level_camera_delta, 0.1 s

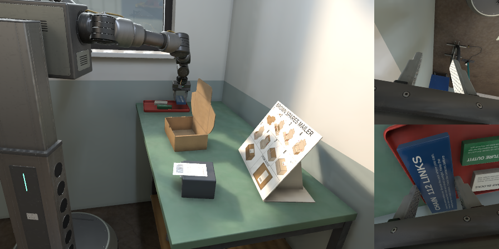R -15 492 1612, -4 96 28, -99 0 -15, 59. L -636 284 1394, -42 91 3, 10 8 -99, 50. Base. Camera 1407, 2 38 92, 100 -6 0

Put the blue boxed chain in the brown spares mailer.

R494454473500498499497 L499500499500500500500 B500500500
